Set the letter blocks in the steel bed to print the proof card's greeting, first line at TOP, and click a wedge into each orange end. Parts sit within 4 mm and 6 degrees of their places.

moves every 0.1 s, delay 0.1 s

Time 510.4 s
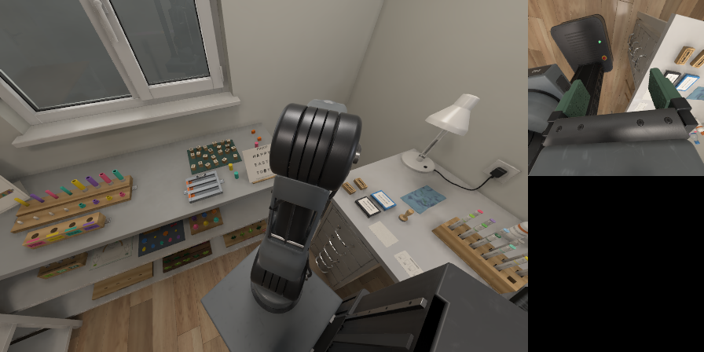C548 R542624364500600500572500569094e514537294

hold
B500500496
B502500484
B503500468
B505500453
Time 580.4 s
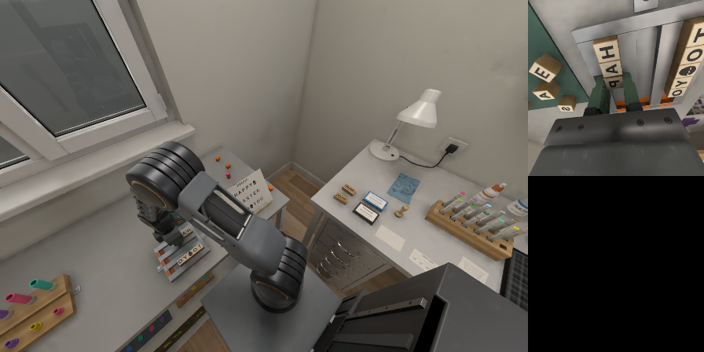C548 R410679319501600498569498428023e455560301

hold
hold
R500500500500500500510
R500500500500500500507
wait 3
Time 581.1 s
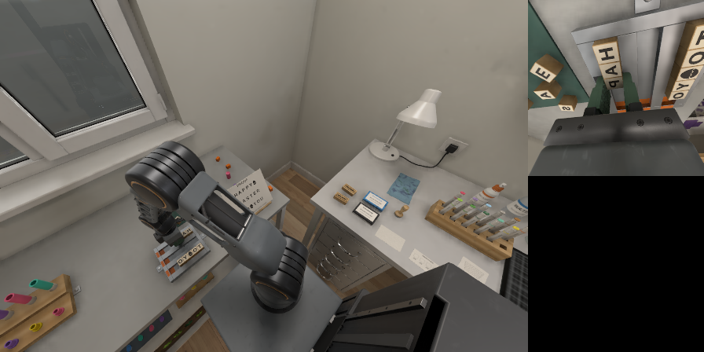C548 R410679319500600500569500428023e455559300

hold
hold
hold
R500493500
R500486501
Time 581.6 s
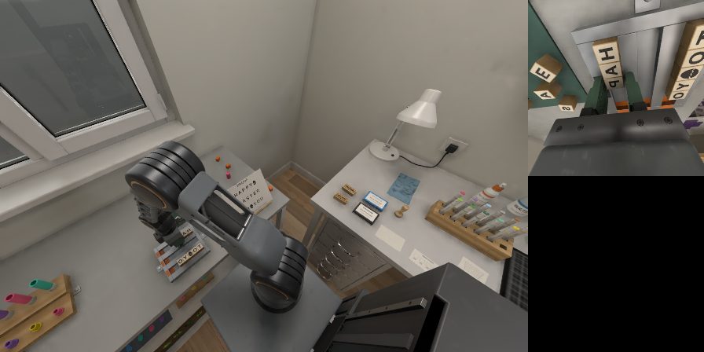C548 R410679319500600500569500428030e455559300

R497484506500499500500
R493486514500498500500
R486489526500497500500
R481493535500496500500
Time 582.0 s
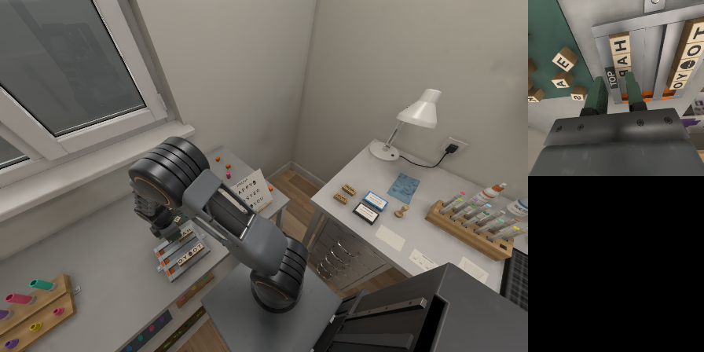C548 R408672323500600500571500429030e458557300

R476497543500495500500
R474500549500494500500
R473501552501494500500
R472502551501494500500
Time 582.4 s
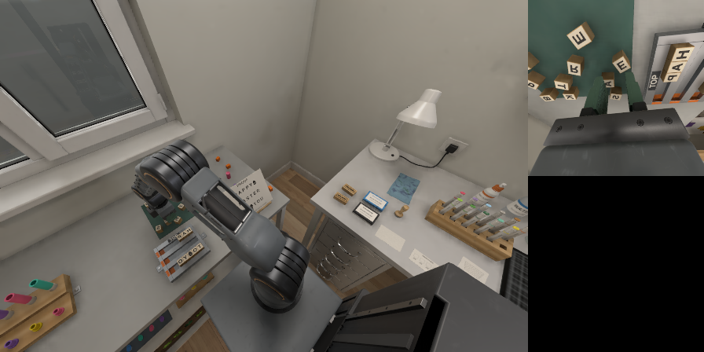C548 R397671343500600500576500435030e454565309

R472504551500494500500
R473507550500494500500
R476508544501494501500
R480508535501495501500
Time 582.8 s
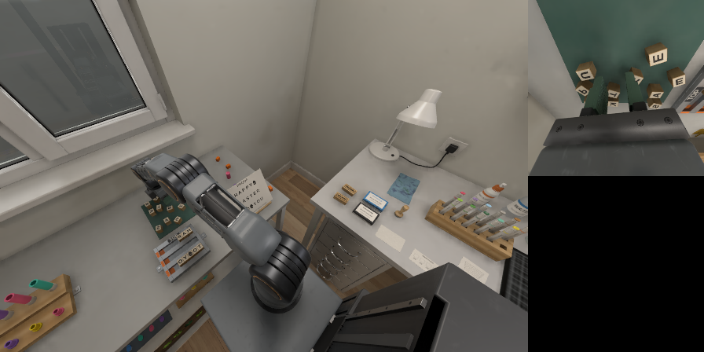C548 R385673365500600500582499443030e448584320

R486506524
R492504514501499500500
R497502506
R499501502
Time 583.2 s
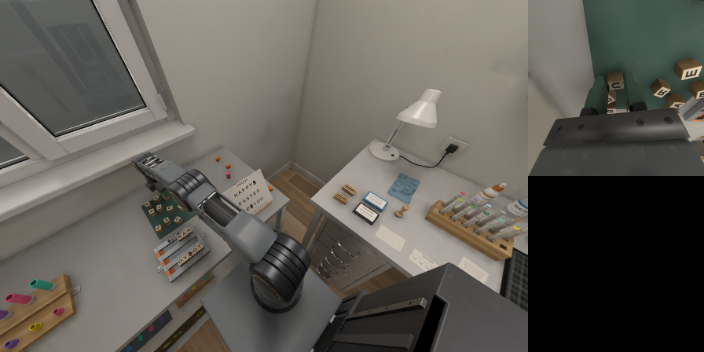C548 R380676375500600500584500446030e446603325

hold
hold
R500504499499499500500
R499509499
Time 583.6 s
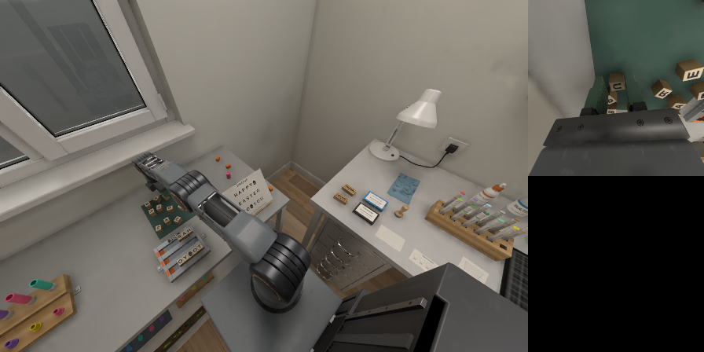C548 R380676375500600501584500446030e445604325

R499511499
R500509499500500500489
R500506500
R500504501
